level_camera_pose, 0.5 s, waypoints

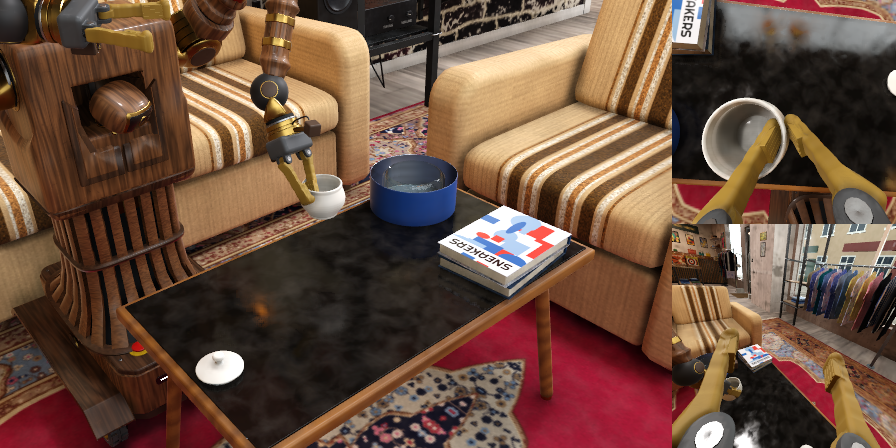R -267 241 981, 100 7 -1, -2 14 -99, 100. L -64 607 1134, 34 85 -41, -53 -19 -83, 4. Camera 1189, -1 51 86, 100 2 0
R433560495600507499498514401100 L484652534534585459447481417004

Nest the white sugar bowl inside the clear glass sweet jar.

L521650569544585469469482407000
